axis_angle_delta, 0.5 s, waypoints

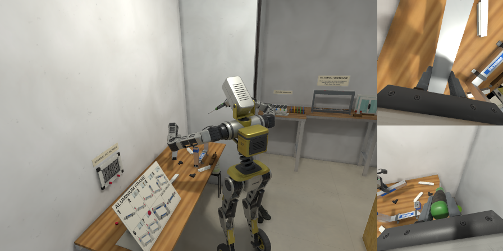R 552 -112 410, 67 47 -57, 64 -75 14, 28. L 496 364 137, 2 -3 -100, -40 -92 2, 38. Base. Camera -1148 864 1061, 86 -33 -39, -38 -92 -6

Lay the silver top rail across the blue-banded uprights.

right position: 0.0 0.0 0.0; rotation: 0.57 -0.82 0.11 0.1; gripper: 0.0
left position: 0.4 -11.4 11.6; rotation: -0.34 -0.12 -0.93 9.5; gripper: 2.8
base: 0.0 0.0 0.0
